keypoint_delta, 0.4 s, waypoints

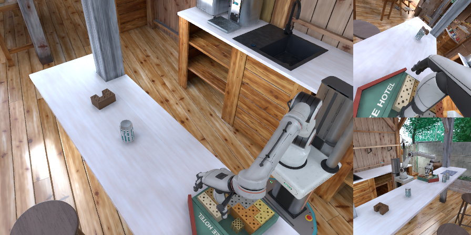R 145 1032 615, -1 100 -1, -59 0 81, 136, tips 22 -13 176, 34 146 178, 9 146 178, -14 59 85, -31 57 77. Base. Camera 1133, 1 69 73, 100 -1 0

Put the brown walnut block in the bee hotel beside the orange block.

R500467500501501501501501501t500500500i500501500m500501500r499498507l501497504 B500500500
